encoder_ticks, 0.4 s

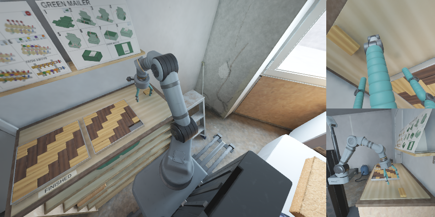R joints 53 -49 28 91 -12 52 72, 623 -150 79, 28 0 -96, -96 1 -28, 115. Torso joints 678. Base. Camera 2 120 660, 52 -41 -75, -62 -79 0
2648,1491,2362,3087,1910,2642,2864,115,678,0,0,2048

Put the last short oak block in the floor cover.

2603,1648,2503,2841,1921,2736,2704,115,678,0,0,2048
